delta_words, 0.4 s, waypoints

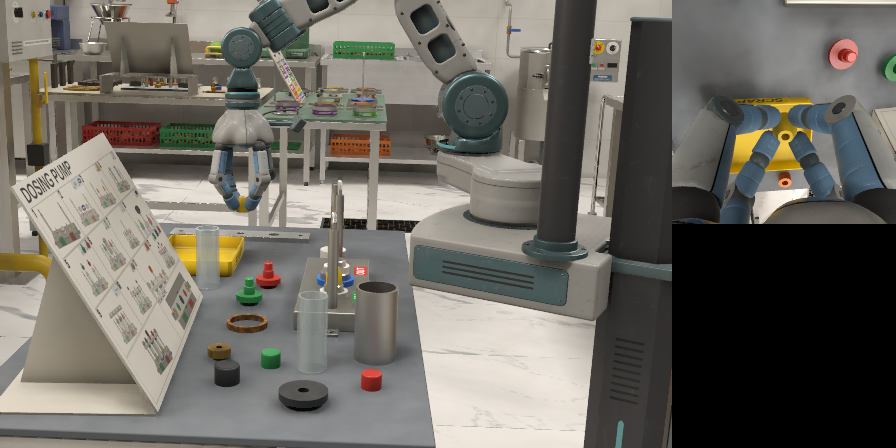R -154 336 1536, 2 100 -8, -74 -4 -68, 19, tips 0 -18 157, 19 0 157, 0 20 157, -19 0 157. Base. Camera 463, 1 24 97, 100 -3 0

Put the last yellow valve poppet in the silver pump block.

R right 81 up 39 near 84 tipright 1 close 14t500507497i489500495m500490495r513500494 B500500500
